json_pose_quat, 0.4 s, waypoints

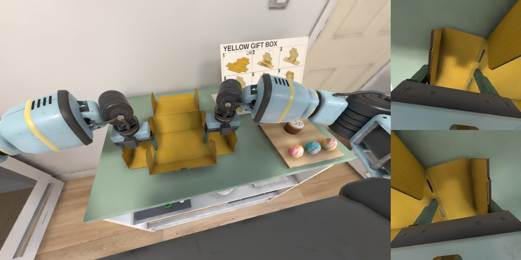R 504 -172 14, 0 4 -100, -6 -100 -4, 91. L 515 126 14, 1 -2 -100, -2 -100 2, 91. Base. Head -12 50. Camera 206 -16 453, 63 -13 -77, -21 -98 0
{"right": {"position": [0.504, -0.172, 0.014], "rotation": [0.018, -0.999, 0.029, 0.000], "gripper": 0.091}, "left": {"position": [0.515, 0.126, 0.014], "rotation": [0.012, 1.000, -0.012, 0.005], "gripper": 0.091}, "base": [0.000, 0.000, 0.000], "head": [-0.209, 0.872]}

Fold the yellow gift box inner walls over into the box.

{"right": {"position": [0.504, -0.160, 0.037], "rotation": [0.052, -0.998, 0.024, -0.001], "gripper": 0.088}, "left": {"position": [0.514, 0.114, 0.037], "rotation": [0.044, 0.999, -0.013, 0.003], "gripper": 0.088}, "head": [-0.212, 0.871]}
